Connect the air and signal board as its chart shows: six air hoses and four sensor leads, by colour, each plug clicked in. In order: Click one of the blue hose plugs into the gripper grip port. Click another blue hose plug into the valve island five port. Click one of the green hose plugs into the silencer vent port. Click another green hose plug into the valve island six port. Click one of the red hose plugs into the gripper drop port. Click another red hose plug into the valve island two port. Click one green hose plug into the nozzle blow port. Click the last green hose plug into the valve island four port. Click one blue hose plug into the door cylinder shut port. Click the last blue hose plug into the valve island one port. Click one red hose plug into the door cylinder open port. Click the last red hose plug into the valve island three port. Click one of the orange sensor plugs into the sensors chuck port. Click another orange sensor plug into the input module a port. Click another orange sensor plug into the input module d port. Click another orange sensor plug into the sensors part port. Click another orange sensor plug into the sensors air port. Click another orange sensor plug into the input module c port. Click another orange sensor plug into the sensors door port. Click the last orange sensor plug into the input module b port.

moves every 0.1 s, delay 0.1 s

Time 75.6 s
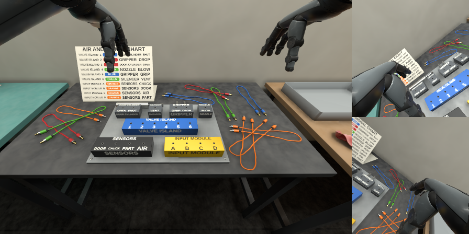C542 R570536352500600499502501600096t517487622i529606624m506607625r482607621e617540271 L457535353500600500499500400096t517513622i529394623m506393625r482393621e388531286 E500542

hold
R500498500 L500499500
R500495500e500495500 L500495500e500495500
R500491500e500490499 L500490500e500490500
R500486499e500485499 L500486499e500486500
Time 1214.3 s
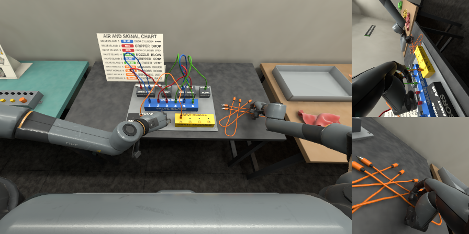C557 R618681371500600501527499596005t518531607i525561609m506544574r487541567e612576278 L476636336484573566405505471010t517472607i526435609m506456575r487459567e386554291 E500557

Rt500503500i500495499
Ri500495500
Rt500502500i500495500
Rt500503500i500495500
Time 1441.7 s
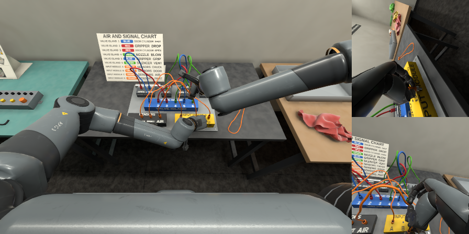C557 R516616355465594507541508591000t517535608i524550609m506545564r486542556e596526299 L522661346483581557403496476005t516462622i524442624m506439625r487446621e427583308 E500557

Lm500515493
hold
hold
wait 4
R500496504499501500500 L500492500501500500500t507469485
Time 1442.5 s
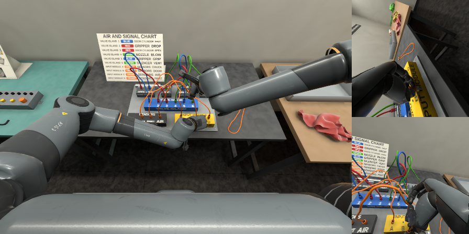C557 R516616355465594507541508591000t517535608i524550609m506545564r486542556e596526299 L522661346483581557403496476004t516462622i524443624m506439625r487447621e427583308 E500557

R500492508498503501500 L500484499502500499500
R500492510498503501500 L501483500503501497500
R501495512498503501500 L502486501505502495500
R503498514498503501500 L504489503508503493500
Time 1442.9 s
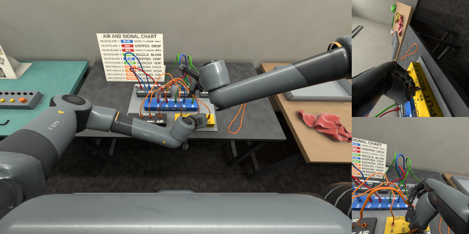C557 R516613358465593506544510589000t517535608i524550609m506545564r486542556e595524299 L522656346485579559403499477004t516462622i524443624m506439625r487447621e424581308 E500557

R505501516498503501500e495498503 L505493505510503491500
R507505518498504501500 L506497507510503492500m500516492
R508509519498504501500 L507501507509503493500
R508514519498503501500 L509505507506502495500
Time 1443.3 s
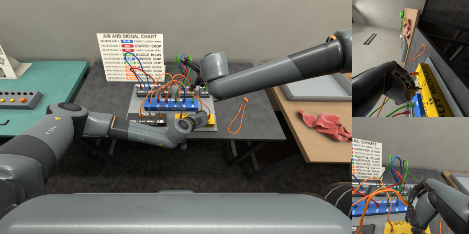C557 R518614365463593505548514587000t517535608i524550609m506545564r486542556e594524300 L525653349496572569402513482004t516462622i524443624m506439625r487447621e421586304 E500557

R508517518498503501500 L508509507503501498500e509508498
R506516511 L506511506501500499500e509505500
R503514504 L504512503
R501510501 L501510500
